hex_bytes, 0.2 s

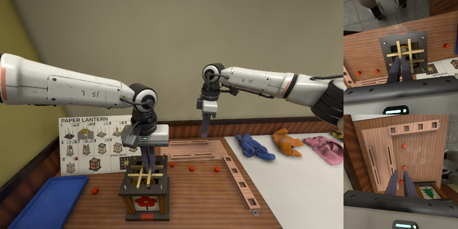R 143 347 438, 0 100 0, -20 0 -98, 18. L -73 374 281, 0 100 0, -100 0 -1, 7. Base. Camera 1374, 0 50 87, 100 0 0

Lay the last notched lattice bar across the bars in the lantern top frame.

800800800800800800DCD8027F983E800800800F74800800800
